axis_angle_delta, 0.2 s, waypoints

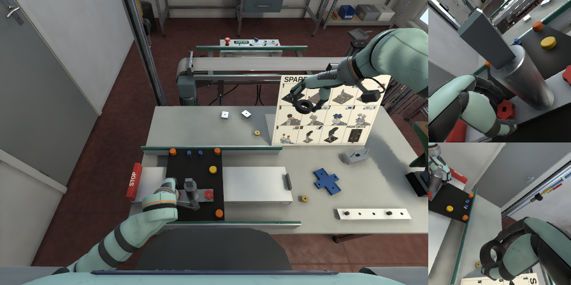R 459 -251 342, 0 0 -100, 50 87 0, 38, tips 13 13 104, 18 63 105, 3 64 105. L 293 130 93, 1 -7 -100, -96 -29 1, 37, tips 13 -15 104, 20 -64 105, 5 -64 105. Base. Head 0 54. Camera 75 0 717, 57 0 -82, 0 -100 0

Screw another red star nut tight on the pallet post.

right position: 0.0 0.0 0.0; gripper: 2.4; thumb: 0.1 1.7 -0.3; index: -0.1 -1.0 -0.2; middle: 0.1 -0.6 -0.2
left position: 0.0 -0.1 0.0; rotation: 0.00 0.08 1.00 14.6; gripper: 3.1; thumb: 0.0 -0.4 0.0; index: 0.0 0.4 0.0; middle: 0.0 0.4 0.0
base: 0.0 0.0 0.0
